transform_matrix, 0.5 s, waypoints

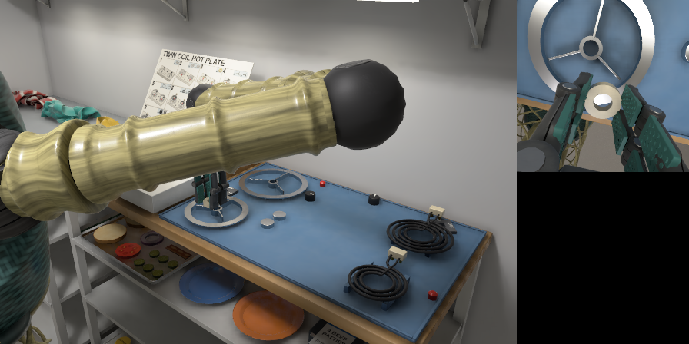R 529 -183 946, 0 -1 -100, 0 -100 1, 35. Base. Camera -146 -884 1444, 71 58 -41, 63 -77 0
matrix: 1.000 -0.002 -0.002 0.529 -0.002 -1.000 -0.009 -0.183 -0.002 0.009 -1.000 0.946; gripper: 0.035
base: 0.000 0.000 0.000

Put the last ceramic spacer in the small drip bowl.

matrix: 1.000 -0.002 0.000 0.570 -0.002 -1.000 -0.002 0.009 0.000 0.002 -1.000 0.973; gripper: 0.025
